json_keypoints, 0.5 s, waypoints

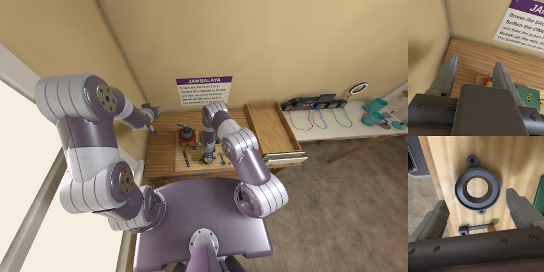R 392 -71 939, 0 0 -100, 100 10 0, 94. L 536 216 1297, 82 5 -57, 6 -100 0, 60. Base. Camera 11 -6 1840, 52 -5 -85, -10 -100 0
{"right": {"points": [392.3, -70.7, 1059.0, 335.3, -76.5, 939.1, 448.8, -65.7, 938.9]}, "left": {"points": [437.3, 210.6, 1365.2, 537.9, 176.3, 1296.6, 533.4, 256.2, 1296.6]}, "base": [0.0, 0.0, 0.000]}

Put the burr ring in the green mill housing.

{"right": {"points": [395.4, -69.0, 1008.9, 337.8, -75.0, 889.3, 451.3, -64.2, 888.5]}, "left": {"points": [437.6, 210.5, 1365.1, 538.2, 176.1, 1296.5, 533.7, 256.0, 1296.5]}, "base": [0.1, 0.1, 0.000]}
